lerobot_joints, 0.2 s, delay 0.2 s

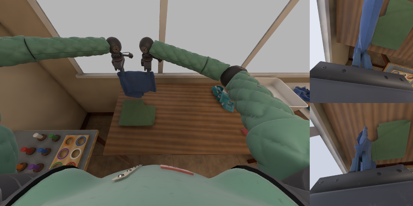R joints 73 22 -75 97 68 -97 -19, 790 50 312, 11 0 -99, -99 0 -11, 7. L joints 96 49 -105 106 85 -75 -32, 789 240 312, 11 -1 -99, -99 0 -11, 7. Torso joints 842. Base. Head 0 52. Camera 143 4 793, 61 0 -80, 0 -100 0
{"right_j1.pos": 73.0, "right_j2.pos": 22.0, "right_j3.pos": -75.1, "right_j4.pos": 97.4, "right_j5.pos": 68.4, "right_j6.pos": -97.5, "right_j7.pos": -19.1, "right_grip.pos": 6, "left_j1.pos": 96.0, "left_j2.pos": 49.0, "left_j3.pos": -104.8, "left_j4.pos": 106.3, "left_j5.pos": 85.1, "left_j6.pos": -75.1, "left_j7.pos": -32.3, "left_grip.pos": 6, "t1.pos": 841.7, "forward.pos": 0.0, "left.pos": 0.0, "turn_left.pos": 0.0, "pan.pos": 0.0, "tilt.pos": 52.1}

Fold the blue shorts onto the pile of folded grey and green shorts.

{"right_j1.pos": 71.9, "right_j2.pos": 23.1, "right_j3.pos": -78.2, "right_j4.pos": 101.0, "right_j5.pos": 56.8, "right_j6.pos": -92.1, "right_j7.pos": -16.5, "right_grip.pos": 4, "left_j1.pos": 94.9, "left_j2.pos": 50.7, "left_j3.pos": -107.1, "left_j4.pos": 110.1, "left_j5.pos": 71.5, "left_j6.pos": -67.8, "left_j7.pos": -25.6, "left_grip.pos": 4, "t1.pos": 841.0, "forward.pos": 0.0, "left.pos": 0.1, "turn_left.pos": 0.0, "pan.pos": 0.1, "tilt.pos": 51.9}
